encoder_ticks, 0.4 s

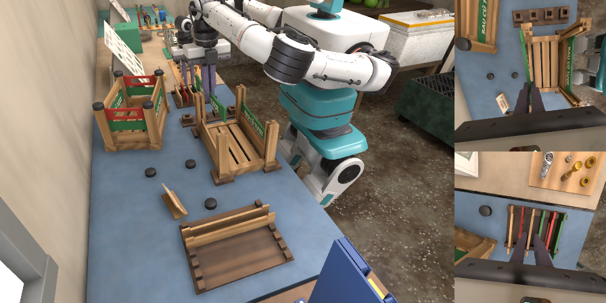R joints 113 76 -121 98 -86 81 -71, 424 -454 90, 0 0 -100, -100 -2 0, 20. L joints 107 12 -86 84 106 -99 -11, 443 10 248, 0 1 -100, -100 -9 0, 6. Torso joints 341. Base. Camera 632 772 667, -24 -73 -64, -95 31 -1
3338,2912,674,3163,1073,2973,1238,20,3265,2187,1066,3009,3253,922,1926,6,341,0,0,2048

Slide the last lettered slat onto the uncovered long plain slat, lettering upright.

3338,2913,674,3163,1074,2973,1238,20,3227,2162,1051,3013,3222,957,1907,0,341,0,0,2048
